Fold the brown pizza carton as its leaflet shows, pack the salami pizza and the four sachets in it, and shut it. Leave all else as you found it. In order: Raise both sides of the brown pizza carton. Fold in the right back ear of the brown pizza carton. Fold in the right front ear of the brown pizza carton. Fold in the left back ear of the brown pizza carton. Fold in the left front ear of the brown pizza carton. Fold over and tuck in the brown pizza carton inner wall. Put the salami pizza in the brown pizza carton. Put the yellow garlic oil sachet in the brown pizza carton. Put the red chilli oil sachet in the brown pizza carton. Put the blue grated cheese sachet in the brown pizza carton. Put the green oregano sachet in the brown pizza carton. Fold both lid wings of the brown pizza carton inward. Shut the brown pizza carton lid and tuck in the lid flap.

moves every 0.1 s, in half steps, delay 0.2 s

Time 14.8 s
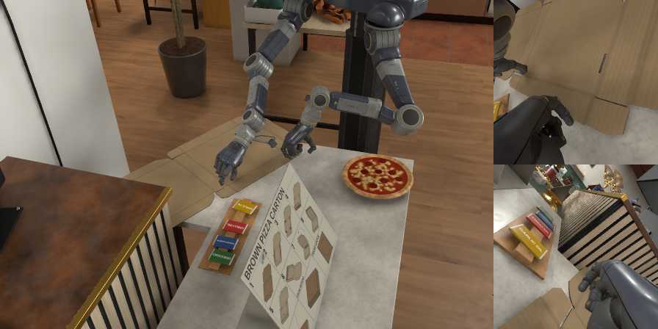C538 R467772577466590472463460416041t517507614i515583615m506544574r490540566l479539559e497726692 L532772609519598490598482507039t515489614i516415615m506456574r490459566l479461560e623735601

R501500619508498486500 L454496484534550543500
R500504626509498484500 L454502482535548544500
R500504629511498483500e481528608 L461508483534540543500
R501504627512498484500e488520606 L473518488531528537500
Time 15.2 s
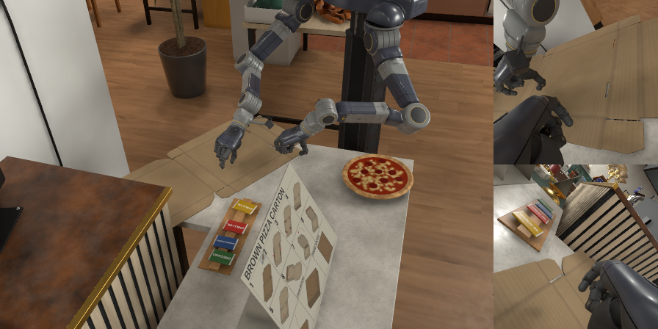C538 R468771601475594477460468414037t515511614i515583615m506544574r490540566l479539559e488735715 L522771607491599512595513471038t515489614i515417614m506456574r490459566l479461560e626736603

R501504627512498484500e499520603 L487528496526514530500
R503506629512498481500e509518602 L496524502519504521500
R503506629512498481500e516514600 L501512501
R501504627512498484500e521508597 L501502501503500503500
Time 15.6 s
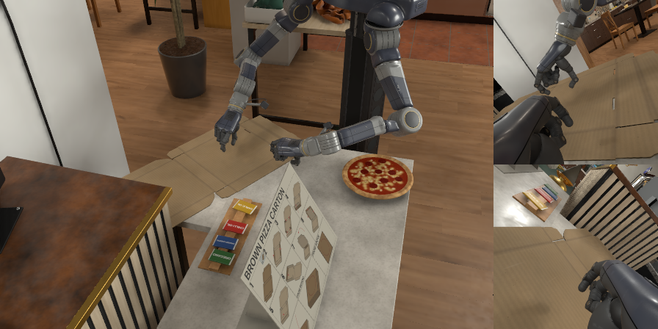C538 R468772629487598484458480412037t515511614i515583615m506544574r490540566l479539559e488740738 L518776606472590534585540465038t515489614i515417614m506456574r490459566l479461560e622743609

R501504627512498484500e527504594
R501506627511496483500e531498592
R501506627511496483500e535492588
R500506623512498484500e536488581
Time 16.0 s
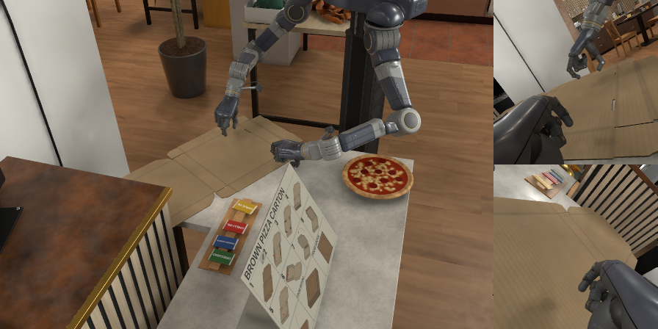C538 R469773656498600491458491410037t515511614i515583615m506544574r490540566l479539559e495742760 L518776606471589535584541465038t515489614i515417614m506456574r490459566l479461560e622744610

R501508613512498484500e536486570
R501514586510498487500e530490550
R501522548e519496526
R501526520503500497500
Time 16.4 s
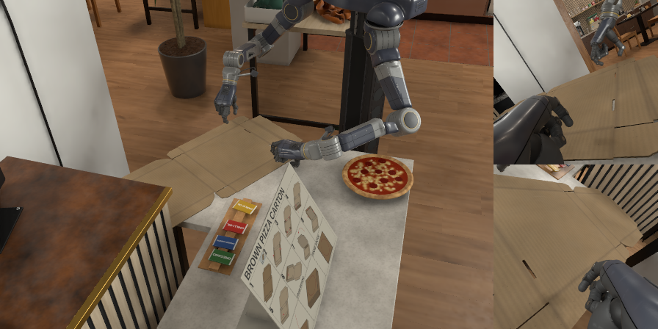C538 R469775679509600498458501409037t515511614i515583615m506544574r490540566l479539559e504740775 L518776606471589535584541465038t515489614i515417614m506456574r490459566l479461560e622744610

R500522506
R501518501
R504520501
R503520503t500500499 L496500507499500499500
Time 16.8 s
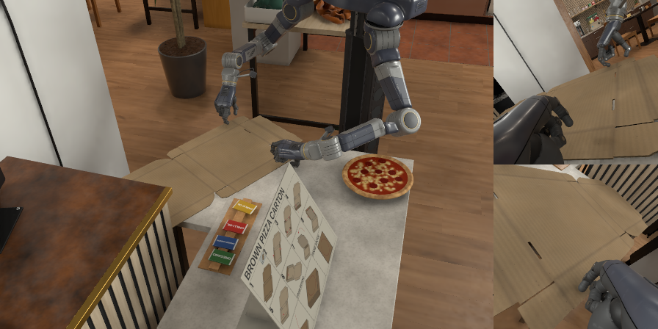C538 R469780682510600498458502409037t515511614i515582614m506544574r490540566l479539559e506741776 L518776606471589535584541465038t515489614i515417614m506456574r490459566l479461560e622744610

Ri501501501 L486500517497500497500
L478500526497500497500
L477500530496500499500
R501498501501498499500 L484500523494500497500
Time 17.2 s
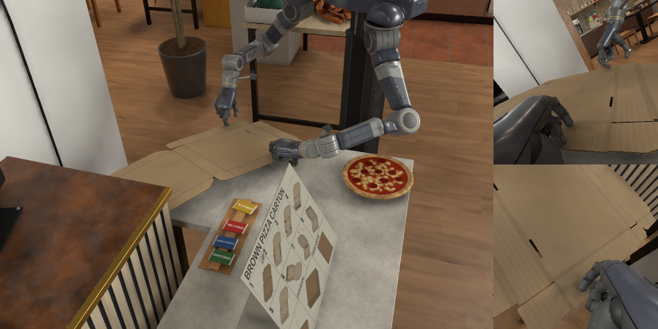C538 R469782682509600498458502409037t515511613i515583614m506544574r490540566l479539559e507742776 L515776609472590534585539465038t515489614i515417614m506456574r490459566l479461560e621744609

R501484499499496499500 L492500512496500496500
R497482494491486497500 L497498503496500496500
R490494485480470495500 L501498501496500496500t500500499
R482506478472460495500 L501500501494500497500
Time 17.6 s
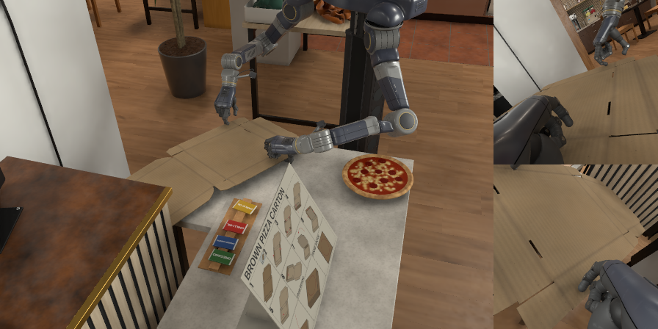C538 R468779681511599496463500407037t515511613i515583614m506544574r490540566l479539559e506741776 L512777612475592530586536463038t515489614i515417614m506456574r490459566l479461560e619743608

R478510477467456494500 L500500503494500497500
R478512477466456495500 L500500503496500496500
R482512475467458497500 L501500501496500496500
R496510472474462498500i499500500 L501500501496500496500
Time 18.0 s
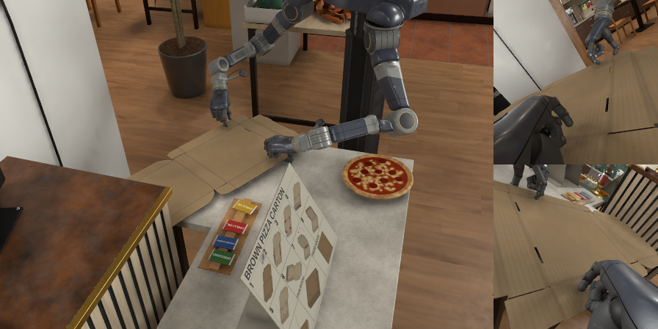C538 R464781675519596478493479403037t515511613i516583614m506544574r490540566l479539559e502741772 L512777612477594527587532462038t515489613i515417614m506456574r490459566l479461560e619742607

R512506470484468502500 L501500501494500495500
R522498471495476509500 L501500501493500496500t501500501
R525490477503484511500 L500498503494500497500
R521482484510492512500 L500498503496500496500
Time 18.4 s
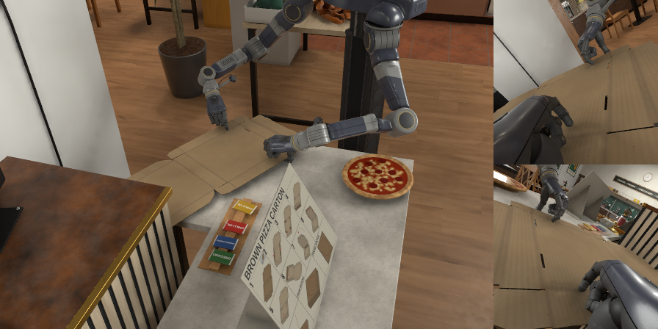C538 R465782668524592471517466407037t515511613i515583614m506544574r490540566l479539559e497741764 L512777612481595523588527461038t515490613i515417614m506456574r490459566l479461560e619741606

R512474490515498514500e475474506 L501500501496500496500t500499500
R508476494512498511500 L501500501497500497500
Ri501500500 L501500501499500499500i500500501
R504496498
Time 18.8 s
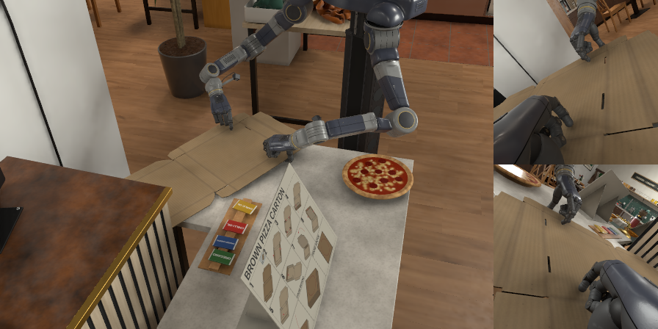C538 R468778666517596479523476406038t515510613i514583614m506544574r490540566l479539559e492737765 L512777612483596520588524460039t515490614i515417614m506456574r490459566l479461560e618740605

Rt501501500
hold
Lt500498499
R504502498512500508500 L500502506490500490500
R507508496529500522500t501501500i500501500 L497508509472500477500e473460458
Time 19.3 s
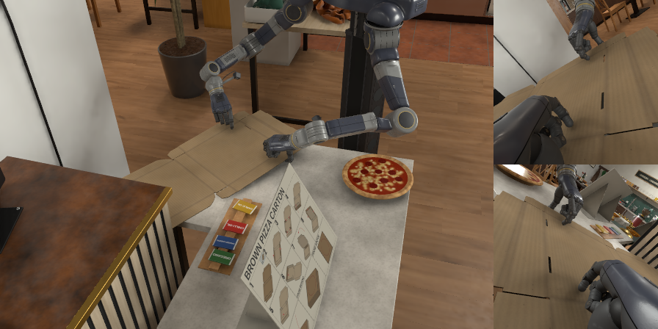C538 R468777666517596479524476406038t515510613i515583614m506544574r490540566l479539559e492737764 L512777612483596520588524460038t515490614i515417614m506456574r490459566l479461560e618740605

R508508494539500531500 L495508511461500466500
R511502491544500535500i500501501 L495502511456500462500i500500501
R511494488544500535500t501502500 L492496514455500463500
R514490485542500534500e440440438 L489492517458500466500t501499499
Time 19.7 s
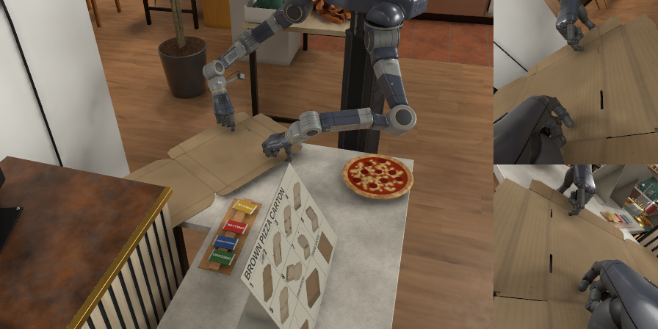C538 R468779666501600500526500403038t515510614i515582613m506544574r490540566l479539559e484729762 L512779612500600500591500458037t515489613i515418614m506456574r490459566l479461560e610730595

R516490483532500527500t500503499i500504502e453450436 L486492520468500473500i500497502
R521490478519500518500t499503499 L482492525481500482500i500495502
R520490475506508508500i499507502 L480490525491494495500i500493502
R516490474493520502500t500504499 L479488522499482507500i500492502
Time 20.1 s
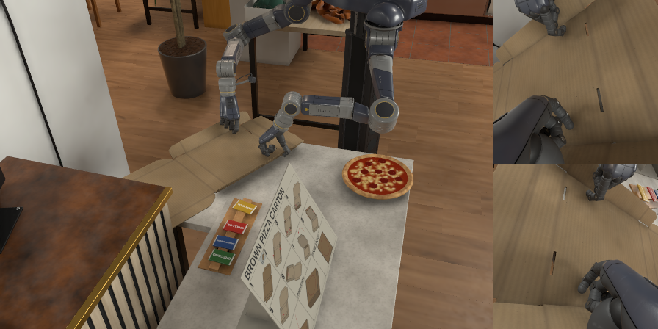C538 R470777664480595524522529407037t515509614i515580614m506544574r490540566l479539559e475720751 L511777614520595475588471462035t515490613i515422614m506456574r490459566l479461560e595722591

R512486478487522496500 L481484518505478513500i500493501
R510480487487516496500t503506499i500499500 L488480513506484511500t502495499i500498499
R508480488487516496500i501498499 L490480510507484513500t503495499i500502499e507504501
R509486484483522492500t504506498i500497499 L486486512512478517500i500503499
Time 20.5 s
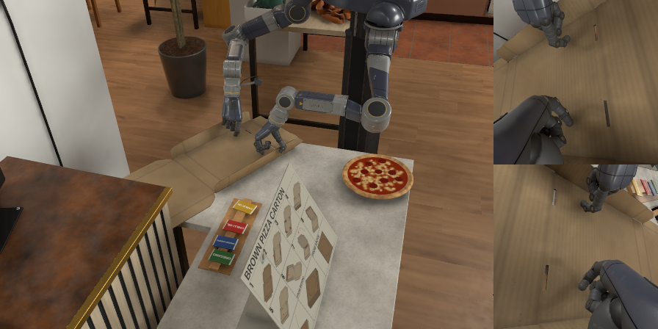C538 R472775660482596522511524404041t512509614i514586615m506544574r490540566l479539559e476722751 L507775617518596478593476472042t513492613i515414616m506456574r490459566l479461560e594724592

R512492478480528489500t504505498 L482492516515474519500t504495499
R512498478477532487500t505504498i500499500 L481498518516470521500
R512504478477530487500 L482504516518470519500t505496498
R511510483481528488500t506503498 L483510515517472516500t506496498
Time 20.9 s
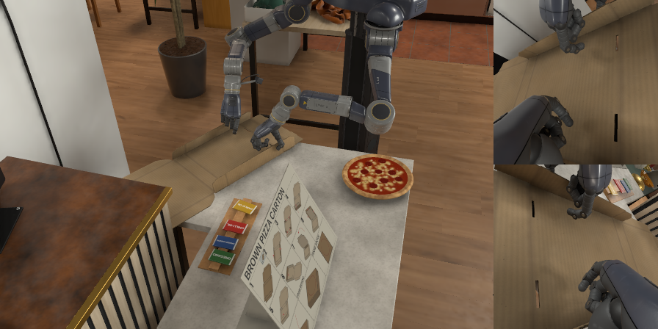C538 R473773656491599512495511401037t512511614i515583614m506544574r490540566l479539559e480727754 L504773619510599489598489486039t512490614i515417614m506456574r490459566l479461560e598729595

R508510486487520490500t507503498 L488510513512480511500t507496498
R505508491t508503499 L493506510506490505500t508496499
R507508493t509504499
Rt510504499 Lt511495499
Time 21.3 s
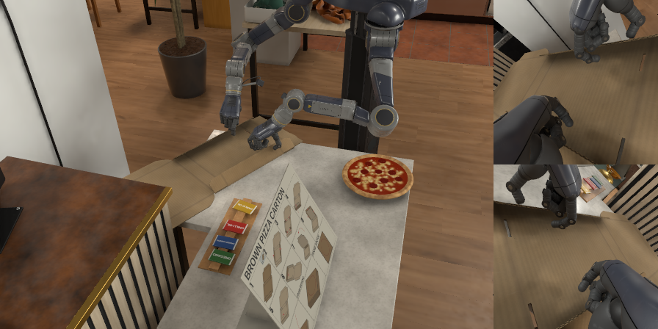C538 R474774654500600501480501402037t511511613i515583614m506544574r490540566l479539559e484732756 L502774620501600499600499502038t510490613i515417614m506456574r490459566l479461560e601734599

Rt511504499 L495506509
R508506494496502499500 Lt512495498
R510506493t511504500 Lt513494498
Rt511504500
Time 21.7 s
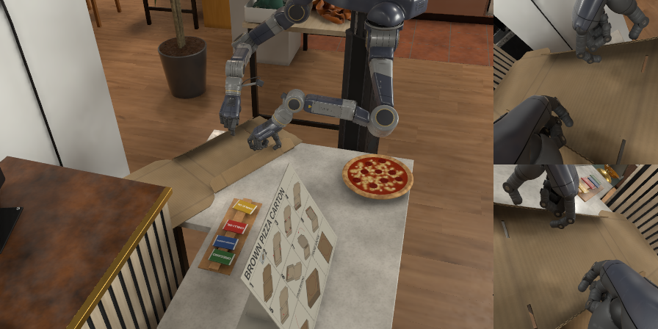C538 R474774654500600502480501402037t512511612i515583614m506544574r490540566l479539559e485733756 L501774620502600499600498502039t511490613i515417614m506456574r490459566l479461560e601734598

Rt512505500 Lt513494498
hold
Rt513505499
Rt513506499
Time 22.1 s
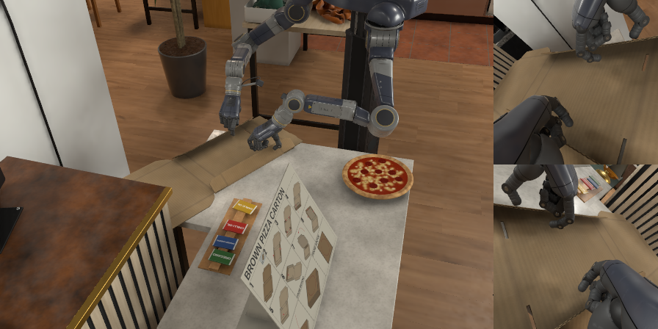C538 R474774653499600501480501402038t513510613i515583614m506544574r490540566l479539559e485733756 L502775620502600499600498502038t513490613i515417614m506456574r490459566l479461560e601734598

Lt512493498
hold
Lt512493499
Rt512506499 Lt511493499
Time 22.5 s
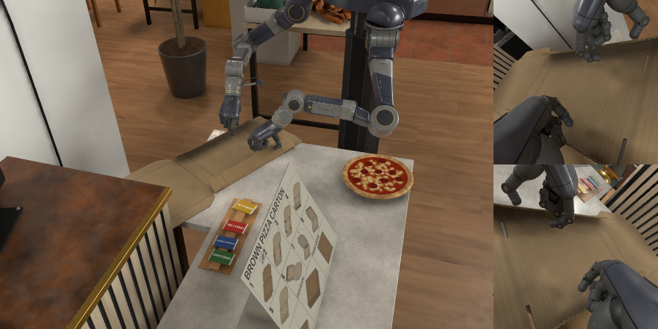C538 R473774654499600501480501402038t514510613i515583614m506544574r490540566l479539559e485733756 L501775620502600499600498502038t514490613i515417614m506456574r490459566l479461560e601734598

R506500500500504500500e499496499 L499498507499496501500
R497490509504508504500t512507499e492490500 L507488498494492497500
R489482520506508505500t509506500e492488509 L518482484493494496500
R480478530503500503500 L527478474496500499500t505496500
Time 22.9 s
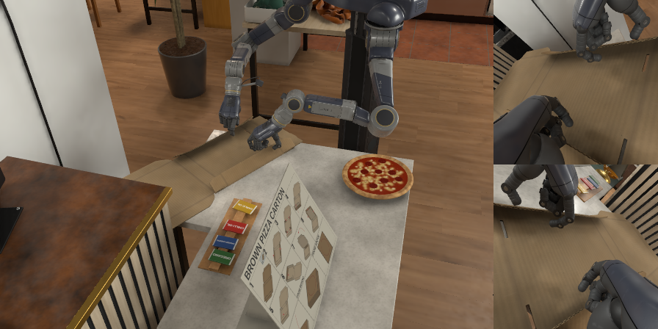C538 R473774654499600502479502402036t518512613i515583614m506544574r490540566l479539559e483731756 L502774620502600498600498503037t518488612i515417614m506456574r490459566l479461560e601733598

R474474536t504502500 L532474469499504501500t503499501e532482486
R473470538499498501500t499500500 L532470469t499500501
R481474529t497498500 L523472475500500500500t497501501
R490486513t495498501 Lt495503501
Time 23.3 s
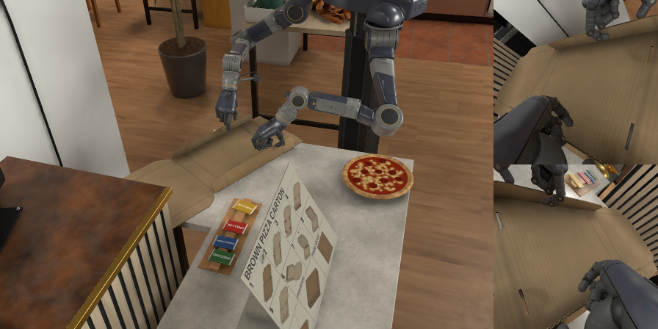C538 R468769660497600504478503402032t524516613i515583614m506544574r490540566l479539559e483728762 L507769614503600495600497503033t524485613i515417614m506456574r490459566l479461560e607730595

Rt494496501 Lt494504500
R500500500t494497500 L500500500t495504500
Rt496497500 Lt496502500
hold
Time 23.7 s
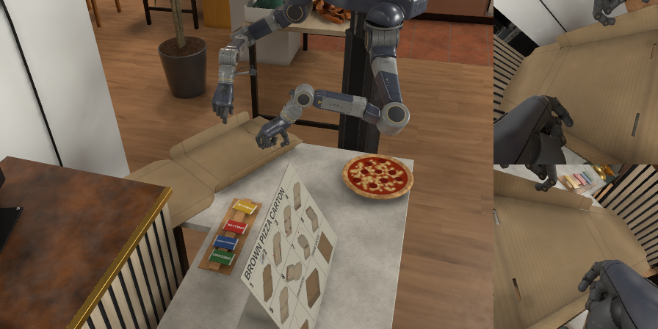C538 R466766663497600504479503402035t518513614i515583614m506544574r490540566l479539559e483727763 L509766611503600496600497503036t518488613i515417614m506456574r490459566l479461560e608730595

hold
R504500501 L503498500
hold
hold
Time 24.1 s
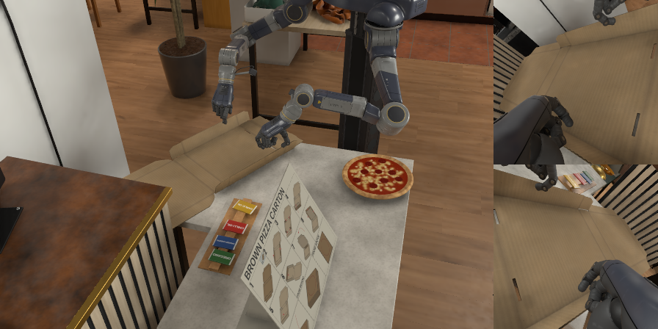C538 R466766663497600504479503402037t515511614i515583614m506544574r490540566l479539559e483727763 L509766611504600496600497503037t515489614i515417614m506456574r490459566l479461560e608730595

hold
R489484495501498501500t500496506i500507510 L483486501501496499500t500504507i500493511
R470470485503496503500t500493511i500506511 L460474498503492497500t500508511i500495511
R444476472503492506500t498494509 L429480494503486494500t498506509
R421490461505488510500t500497504i500501502e463464452 L405496490501482493500t500503504i500499501
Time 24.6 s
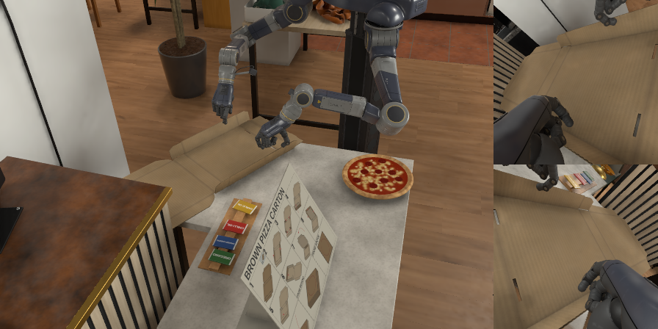C538 R465764662496600504480503402042t515508617i515588621m506544574r490540566l479539559e480725761 L507764611504600496600496505043t515491618i515411622m506456574r490459566l479461560e603728593

R410496459505486510500t501499501e463460440 L409514494501484496500t501501501
R408494458505486510500 L432528496503488497500i500498500
R411492457505486510500 L465546497501492499500t500501500
R414494457505484510500t499500500 L490558499e493516513
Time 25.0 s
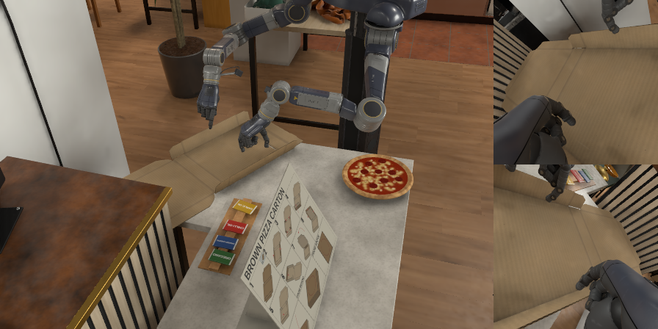C538 R447762654490599508488506401048t515503624i515590625m506544574r490540566l479539559e473717748 L488765610510600499598491516049t515496625i515410625m506456574r490459566l479461560e583723595

R411494457505484513500t499500500 L503554500
R411496457505486513500 L503538500
R418500461505488510500 L503522500
R431508468503490508500 L504514501
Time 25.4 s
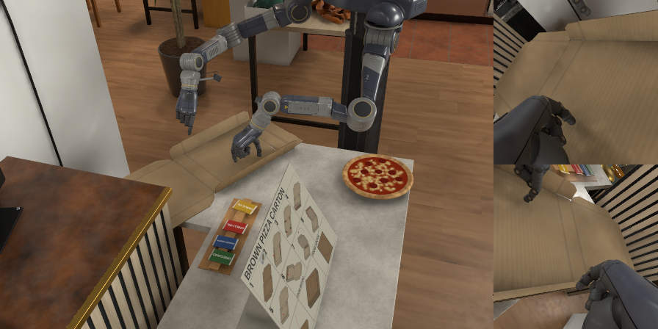C538 R426761644482598510499510401049t515503624i515590625m506544574r490540566l479539559e470710730 L485776609510599500598490518049t515497625i515409625m506456574r490459566l479461560e583726597

R451520476502492507500
R471530484503494506500
R490538490502498504500
R503538491 Li501497501
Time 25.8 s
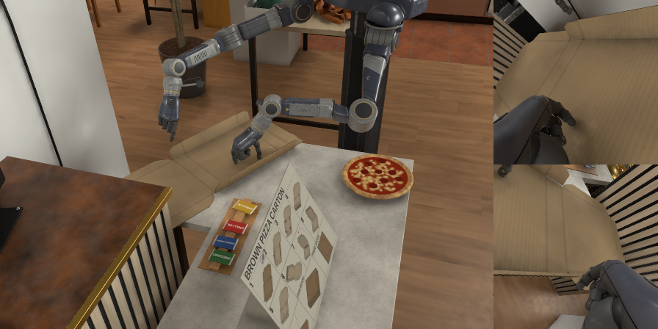C538 R413764638477597511506512401049t515503624i515590625m506544574r490540566l479539559e473706713 L485776609508600499598493518048t515497625i514411625m506456574r490459566l479461560e583727598

R515524481
R527504468 Li501496500
R540492463e501498496
R549488469i501501500e495500511
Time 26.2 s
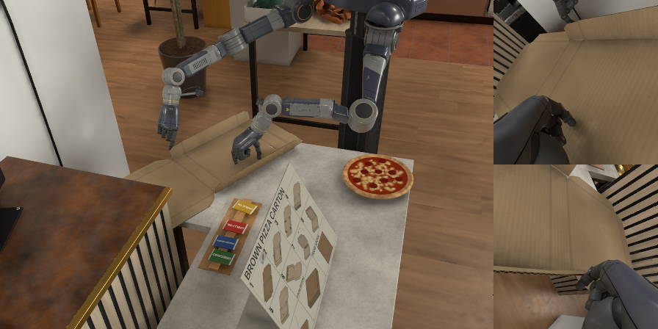C538 R414770634476596511506513401048t515503624i515590625m506544574r490540566l479539559e475708709 L485776609507600499598493518048t515497625i514411626m506456574r490459566l479461560e584727598

R553488484i501502500 Li501495500
R557490501
R554494518 Li501494500
R548498534
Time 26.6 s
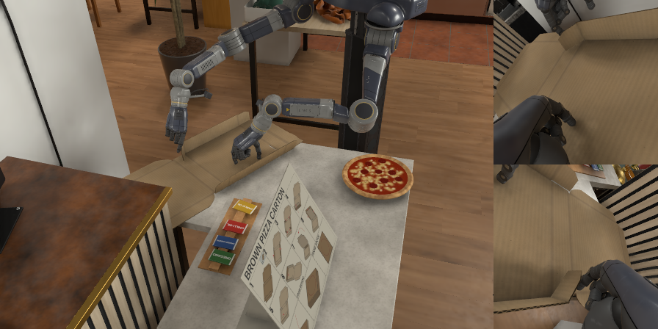C538 R425767629475596511506513401049t515503624i515591625m506544574r490540566l479539559e473709716 L485776609507600499598493518048t515497625i515411626m506456574r490459566l479461560e584727598

R534500546
R523504552
R509508549e497508550 Li501493499
R498508540i500498500 Li502493499
